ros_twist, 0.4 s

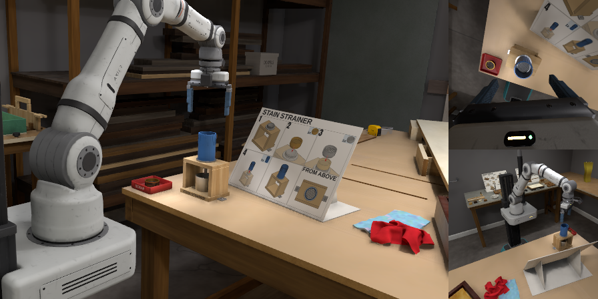R 655 130 278, 0 0 -100, 39 -92 0, 109. Camera -486 -833 506, 77 60 -23, 62 -78 5

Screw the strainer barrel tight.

finished: true
